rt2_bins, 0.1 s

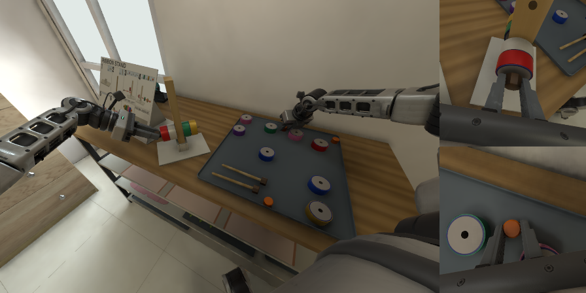R 526 -538 21, 48 -14 -87, -29 -96 0, 24. L 597 17 97, -4 -81 -58, -100 4 1, 22. Base. Head -23 42. Camera 117 -33 415, 69 -29 -67, -39 -92 0

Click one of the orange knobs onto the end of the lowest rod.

0 128 129 136 128 128 128 254 128 128 128 128 128 128 255 128 128 128 128 128
